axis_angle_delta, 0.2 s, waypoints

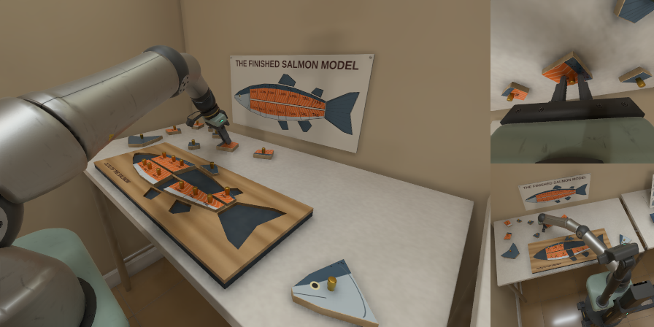R 713 408 855, 43 -9 -90, 20 98 0, 21. Base. Camera 108 -300 1172, 64 64 -42, 70 -71 -2

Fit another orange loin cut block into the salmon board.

position: 0.0 0.1 0.0; gripper: 0.0
